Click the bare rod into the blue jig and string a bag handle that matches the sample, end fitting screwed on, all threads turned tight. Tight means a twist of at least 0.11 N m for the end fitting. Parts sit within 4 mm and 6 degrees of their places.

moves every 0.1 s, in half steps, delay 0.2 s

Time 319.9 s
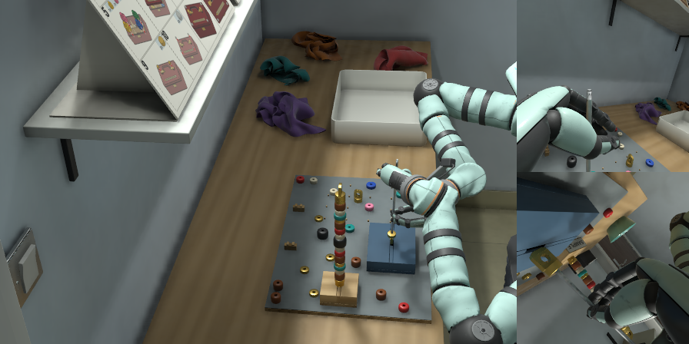C532 R563758607400501507494518402001t513533604i521546605m506546605e598729695 L563730609522548585591521465005t513470605i518452605m503452605e583746497

R504498499
R502500500500502502500
R502500500
R502500502
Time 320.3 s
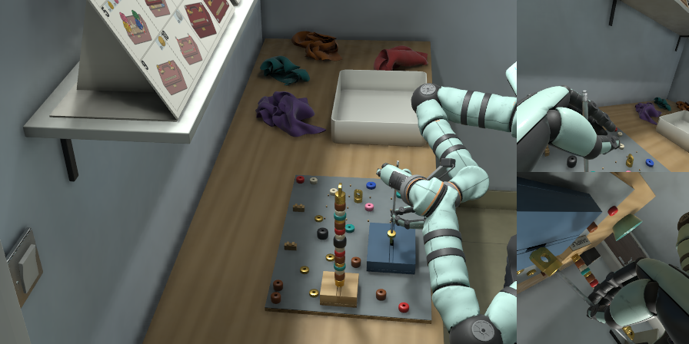C532 R563758607401499511489520403001t513533604i521546605m506546605e597731693 L563730609522548585591521465005t513470605i518452605m503452605e583746497

R502502502
hold
R504500499
R504502499
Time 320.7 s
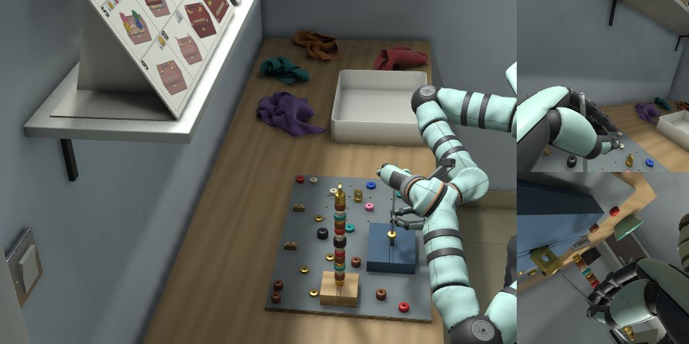C532 R563759607401499511489520403001t513533604i521546605m506547605e597732693 L563730609522548585591521465005t513470605i518452605m503452605e583746497

hold
hold
hold
hold
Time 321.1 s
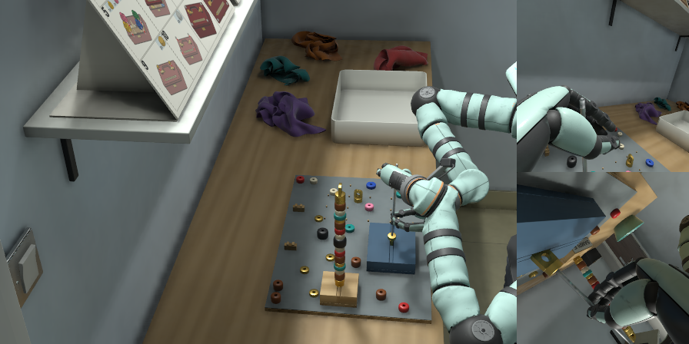C532 R563760607401499511489520403001t513533604i521546605m506546605e597733693 L563730609522548585591521465005t513470605i518452605m503452605e583746497

hold
R502496502
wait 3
L504504499
R502498500500498498500 L504512499
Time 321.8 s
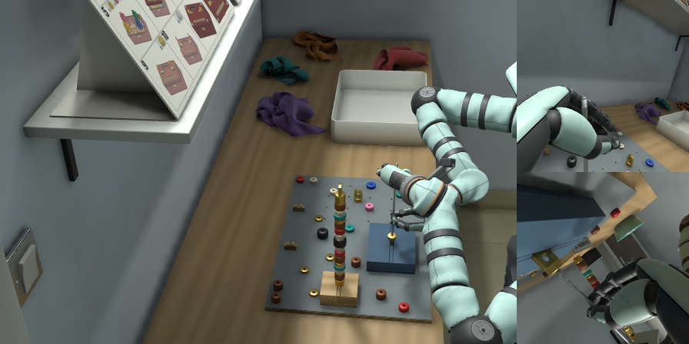C532 R563760607401499511489520403001t513533604i521546605m506546605e597733693 L563730609522548585591521465005t513470605i518452605m503452605e583746497

L502508502
R502498500498500500500 L503502504
R503498504492500501500 L505498513
R504500509488500502500 L506498523
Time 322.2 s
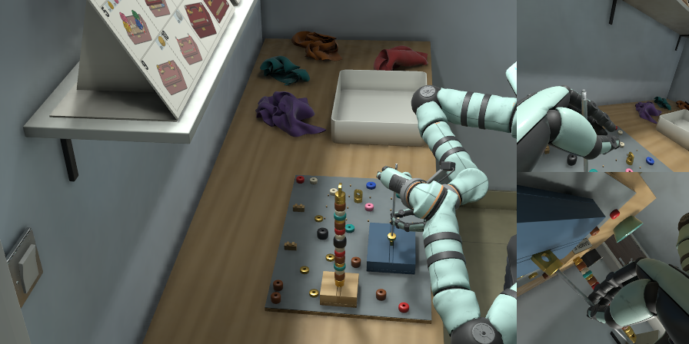C532 R563760607401500511489519402001t513533604i521546605m506546605e597733693 L563732609522547585591521465005t513470605i518452605m503452605e584748496

R505500513486500503500 L507498527
R504500511486500503500 L507498525
R504500509488500502500 L506498521
R503500506492500501500 L505500515
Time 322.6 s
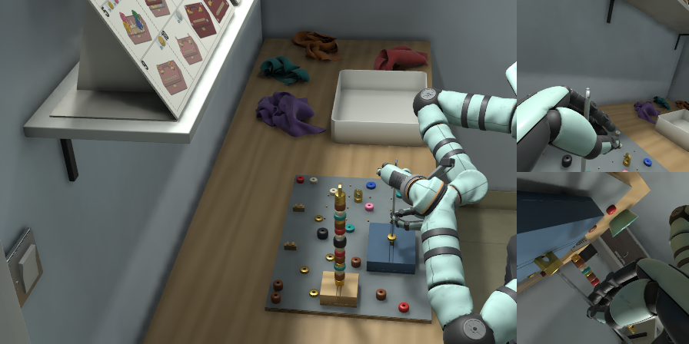C532 R564761609401499511489511401001t513533604i521546605m506546605e599735696 L564732613522548585591521465005t513470605i518452605m503452605e581749500

R503498504 L504498509
R502498502
L504496499
hold
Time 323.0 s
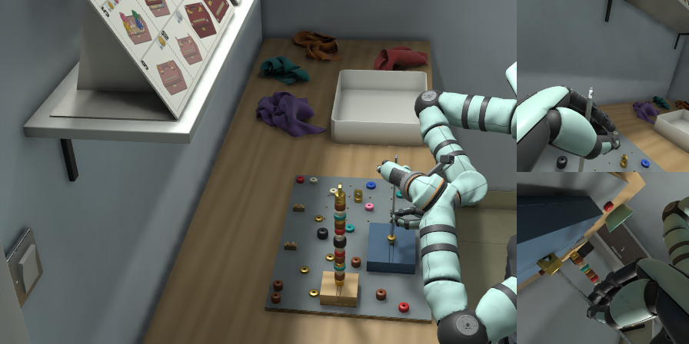C532 R564761610401499511489506401001t513533604i521546605m506546605e600738698 L564733616522548585591521465005t513470605i518452605m503452605e579750504

R502496500498500500500 L502498502
R502498502496498501500 L503500506
R503500504496496501500 L504502509
R503502506494498501500e505498507 L504502511
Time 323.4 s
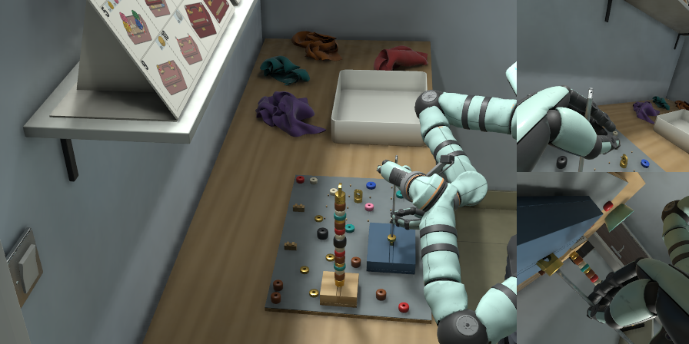C532 R564761610401499510490505401001t513533604i521546605m506547605e600738698 L564733616522548585591521465005t513470605i518452605m503452605e579750504

R503504504494500501500 L504504511
R502504502 L505504507
R502502500 L502504502
R502500500
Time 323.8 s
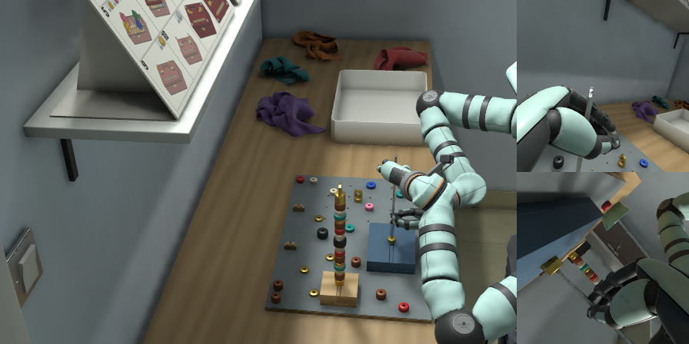C532 R564763611400499509491501400001t513533604i521546605m506547605e601738699 L565734619522548585591521465005t513470605i518452605m503452605e579751506

hold
hold
Lt500503500i500497500m500497500
Lt500508500i500491500m500492500
Lt500510500i500490500m500490500
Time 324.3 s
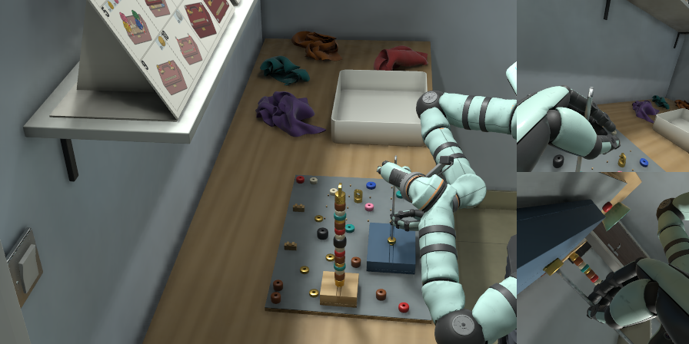C532 R564763611400499509491501400001t513533604i521546605m506546605e602739699 L564735619522548585591521465006t513470605i518452605m503451605e579752506

Li500492500
hold
hold
L504498497
